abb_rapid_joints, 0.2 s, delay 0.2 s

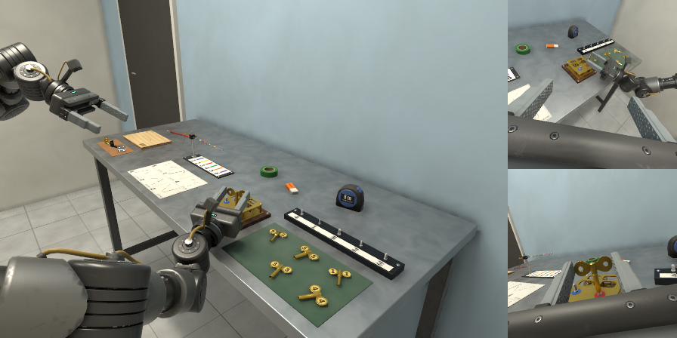R joints 69 8 -121 59 53 -17 -95, 744 33 88, 77 60 23, 62 -79 0, 54. L joints 70 64 -38 140 -65 -14 -58, 502 231 260, 69 -57 -45, -63 -78 2, 110. Torso joints 682. Camera 433 -639 470, 44 81 -39, 88 -48 0
T_ROB_R: MoveAbsJ [69.5,8.2,-121.2,58.9,53.3,-17.1,-95.4], vmax, fine, tool0;
T_ROB_R: g_MoveTo 53.7;
T_ROB_L: MoveAbsJ [70.2,64.0,-38.5,140.5,-64.6,-14.5,-58.3], vmax, fine, tool0;
T_ROB_L: g_MoveTo 110.0;
Set_torso [681.9];

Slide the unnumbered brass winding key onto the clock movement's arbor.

T_ROB_R: MoveAbsJ [68.2,7.5,-120.9,57.6,53.7,-17.8,-96.1], vmax, fine, tool0;
T_ROB_R: g_MoveTo 39.9;
T_ROB_L: MoveAbsJ [70.1,63.9,-38.5,140.2,-64.6,-14.5,-58.5], vmax, fine, tool0;
